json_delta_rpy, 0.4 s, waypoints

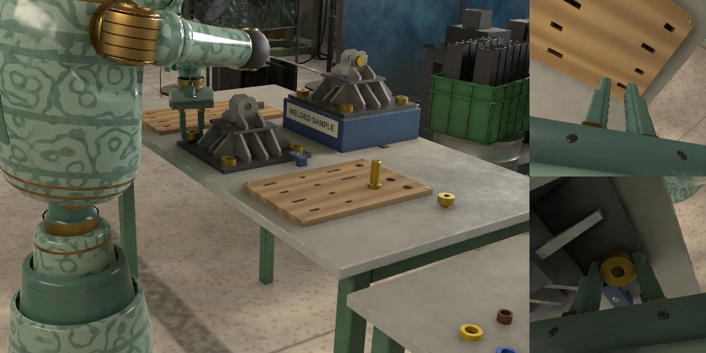R 369 108 856, 0 -2 -100, -96 27 0, 35. L 430 362 985, 0 1 -100, -96 -27 0, 18. Base. Camera -393 -1426 1376, 51 79 -35, 84 -54 2

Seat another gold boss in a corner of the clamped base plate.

{"right": {"position": {"x": -1.0, "y": 0.9, "z": -5.1}, "rotation": {"roll": 0.0, "pitch": 0.1, "yaw": 0.0}, "grip": 0.22}, "left": {"position": {"x": 0.0, "y": -0.1, "z": -0.1}}}
